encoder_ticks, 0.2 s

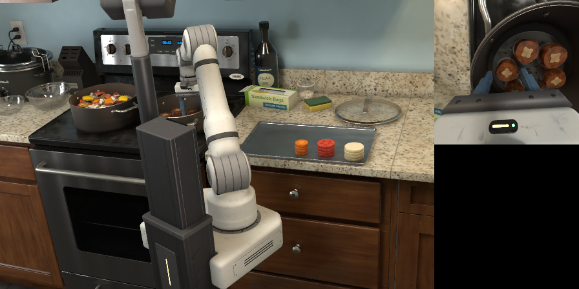R joints -56 32 86 0 62 18, 382 489 73, -1 -1 -100, -63 78 0, 63. Torso joints 461. Base. Camera -996 -1084 923, 62 66 -43, 69 -71 -10
1405,2410,3029,2052,2759,2247,63,461,0,0,2048

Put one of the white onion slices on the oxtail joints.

1415,2371,3010,2051,2818,2237,63,461,0,0,2048
